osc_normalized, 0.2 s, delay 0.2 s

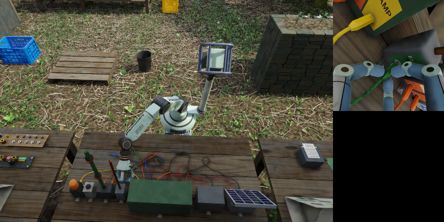R 680 -352 40, 70 -2 -71, 34 -87 36, 15, tips 0 -17 132, 13 7 131, -14 7 132. Base. Camera 1264 -62 1359, -67 -2 -74, -3 100 0

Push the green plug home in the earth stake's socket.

[-0.033, -0.002, -0.003, 0.000, -0.066, -0.001, 0.88, 0.000, 0.028, 0.003, -0.022, -0.008, 0.007, 0.028, -0.015, 0.003, 0.000, 0.000, 0.000]
